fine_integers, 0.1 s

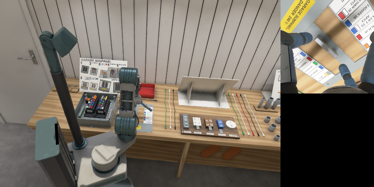R 366 380 867, 0 0 -100, 42 91 0, 87, tips 0 -53 157, 124 0 138, 0 53 157, -124 0 138. Base. Camera 23 -620 1939, 27 71 -65, 94 -35 1
36639,38019,86688,-6698,-30666,38,8726,0,-5349,15737,12388,0,13827,0,5277,15717,-12381,0,13835,0,0,0

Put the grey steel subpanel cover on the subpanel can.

36645,38039,86073,-6649,-30703,-26,8739,0,-5283,15751,12349,0,13860,0,5252,15703,-12406,0,13805,1,0,1
